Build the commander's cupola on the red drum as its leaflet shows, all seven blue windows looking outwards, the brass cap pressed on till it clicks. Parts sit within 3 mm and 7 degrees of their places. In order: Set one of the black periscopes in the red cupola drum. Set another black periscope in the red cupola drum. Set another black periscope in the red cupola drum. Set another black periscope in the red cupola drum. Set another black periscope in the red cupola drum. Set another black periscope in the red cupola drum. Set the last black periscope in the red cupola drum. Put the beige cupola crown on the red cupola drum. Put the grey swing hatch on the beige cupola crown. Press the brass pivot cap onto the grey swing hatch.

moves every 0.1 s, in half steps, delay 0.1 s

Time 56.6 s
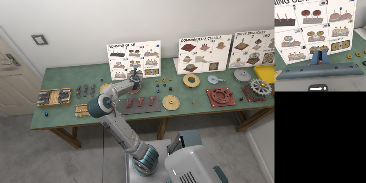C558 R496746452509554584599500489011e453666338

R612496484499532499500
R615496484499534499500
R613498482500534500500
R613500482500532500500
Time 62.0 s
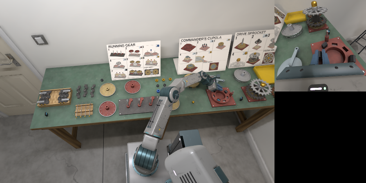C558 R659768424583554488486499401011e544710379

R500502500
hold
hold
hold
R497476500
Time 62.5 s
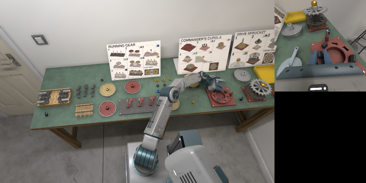C558 R659769424583554488486499401020e544710379

R490452501500496500500
R456450503500486500500
R421462504501476501500
R398474507501470501500
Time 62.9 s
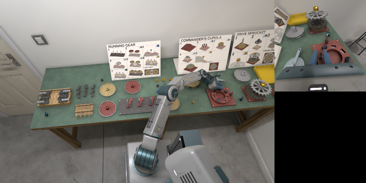C558 R655761424584554492491499400020e539702378

R392482504500466503500
R391488505499466501500
R391488505499468501500
R390488506499468501500
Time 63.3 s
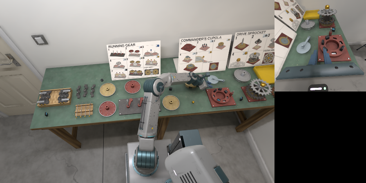C558 R632757426582555513516500401020e516685376

R391488505500466503500
R391488505500466503500
R391488505499468501500
R390488506499468501500
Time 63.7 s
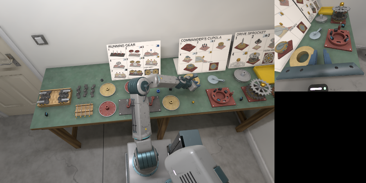C558 R607754427576556534541500409020e496676371

R390488506499466501500e434468455
R390488504499466501500
R388490502499466501500
R387492501499466501500
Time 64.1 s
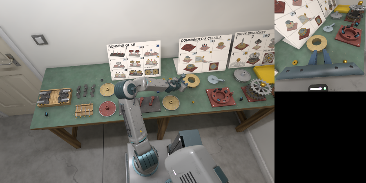C558 R583751428564557551562500422020e480670362

R388494499499466501500
R387494498499466501500
R385496496499466501500
R387498495499466501500
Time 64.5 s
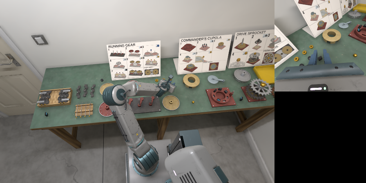C558 R557750428549558565580499441020e468665350

R387500492499466501500e476474446
R386500491499464501500
R386502488499464501500
R387502486499466501500
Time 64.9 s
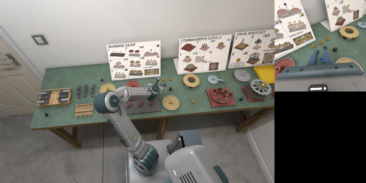C558 R532749426529559575593500464020e461660338

R387502486499466501500
R386502488499466501500
R386502488497466500500
R386502485497464500500
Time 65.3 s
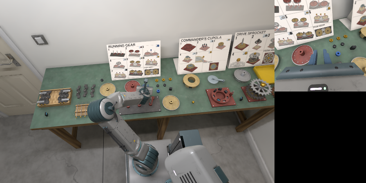C558 R507750423509560580599500489020e457657327

R387502484499464501500
R386502485499466501500
R383502485497466500500
R384500484499464499500
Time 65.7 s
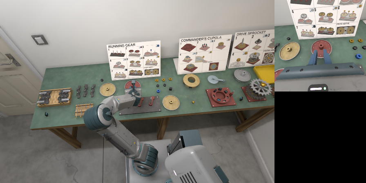C558 R482750420488561578599500515020e456654318

R387500484500464500500e506492480
R386502482499466501500e506494486
R387502481497466500500e499498490
R387504478497464500500e492502491
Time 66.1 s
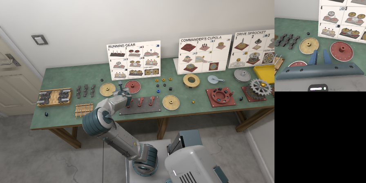C558 R460750416471562573593499537020e456653313

R386506477499464499500e490506496
R387508475499466499500
R390508472500466500500
R392510471499466501500
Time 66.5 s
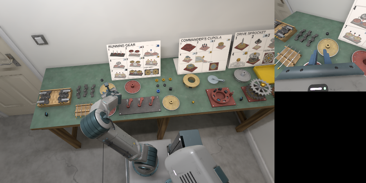C558 R432752411452563560578499563020e454654311

R390512470497466500500
R392514468499466499500
R390514467499466499500
R392514465499466499500
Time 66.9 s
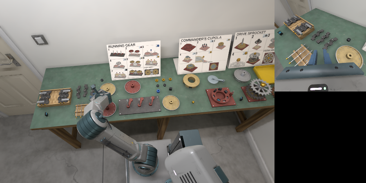C558 R411754405440564547562500579020e449658312

R395514465500466500500
R396516464500466500500
R395516465499466499500
R395514465499466499500e462542509
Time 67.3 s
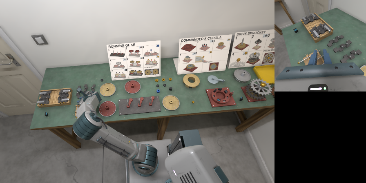C558 R384758396429565528537500593020e442664313

R396514464500466500500
R395516463500466500500
R397514465500466500500
R402514467501468499500
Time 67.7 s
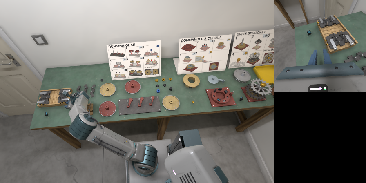C558 R361761388425566509511500599020e434673316

R410512470501470499500
R428510475500476500500
R451508483500484500500
R476502492500492500500
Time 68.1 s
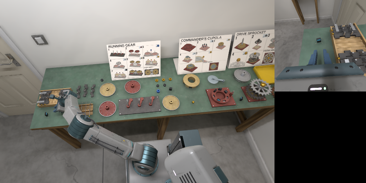C558 R341764382426567492489500599020e427685320

hold
hold
hold
hold
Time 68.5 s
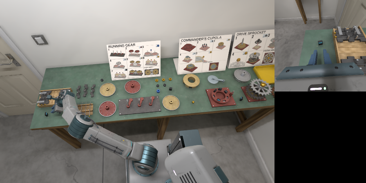C558 R338765381427567489486500599020e426687321

R479504498499494501516
R458510494499490501500
R442516492500486500500
R438516493500484500500
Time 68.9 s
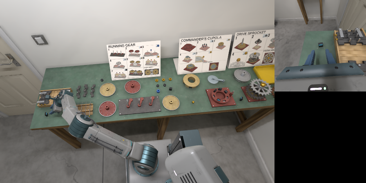C558 R334766380427567486482500598036e425691323

R448520495500488500500
R461524494501492501500
R475524494
R485526495499498501500
